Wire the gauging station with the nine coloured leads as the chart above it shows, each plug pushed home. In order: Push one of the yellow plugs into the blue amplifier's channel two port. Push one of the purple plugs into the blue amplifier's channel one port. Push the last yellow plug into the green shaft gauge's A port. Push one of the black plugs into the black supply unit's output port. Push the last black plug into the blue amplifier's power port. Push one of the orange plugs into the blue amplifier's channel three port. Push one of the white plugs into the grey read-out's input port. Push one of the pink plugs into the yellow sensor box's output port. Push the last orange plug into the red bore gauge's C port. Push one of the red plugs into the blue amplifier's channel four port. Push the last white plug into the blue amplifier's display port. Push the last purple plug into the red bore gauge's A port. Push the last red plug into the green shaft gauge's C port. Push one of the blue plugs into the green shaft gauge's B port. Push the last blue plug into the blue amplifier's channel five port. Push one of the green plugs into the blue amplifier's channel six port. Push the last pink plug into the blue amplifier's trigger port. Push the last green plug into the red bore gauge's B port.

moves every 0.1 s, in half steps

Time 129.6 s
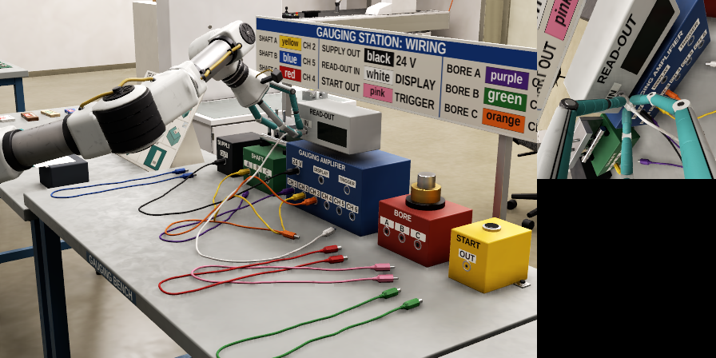C517 R513601683563566541444575464009t500493697i510507699m489507698e437570571

R516498514t500516494i467483483m532483484
R523498518t500516494i466481482m534482483
R520498515i464480480m535480481
R508502507i462480479m537479479
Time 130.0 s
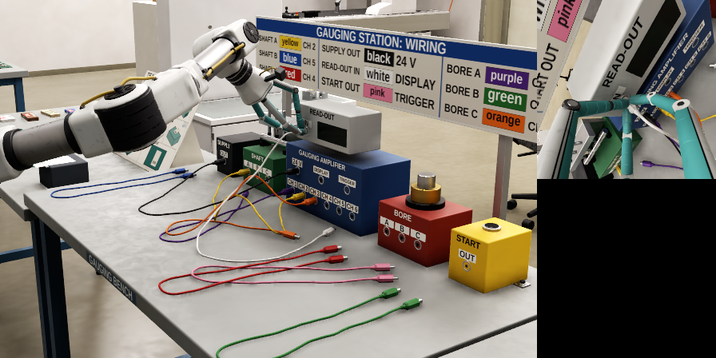C517 R515601684563566541444575464005t500498695i510506698m490507698e437570574

R496504499
R489504494t500511496i461483479m538481479
R489502496t500513495i461485480m538484480
hold
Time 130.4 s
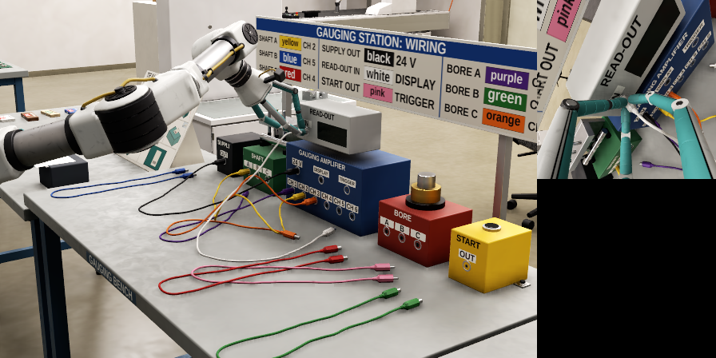C517 R514601684563566541445575464005t500495696i510504698m490505698e437570573

Ri461487480
hold
Rt500514495i460488479m539486479
hold
R496496501500500500500t500513496m540486479
hold
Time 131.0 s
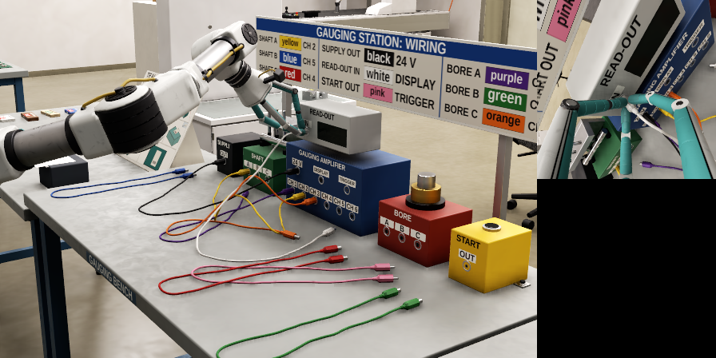C517 R514601684563566541445576464005t500495696i510504698m490505698e437570572

hold
Rt500511496i460489479
R496496501500500500500
hold
Rt500510496i460490479m539487479
hold
Rt500508497i462488480m537485480
R494498500t500504499i481495493m519494493
R492500497499500502500t500500501i500500501m500500501
R491500497t500499500i501501500m499501500
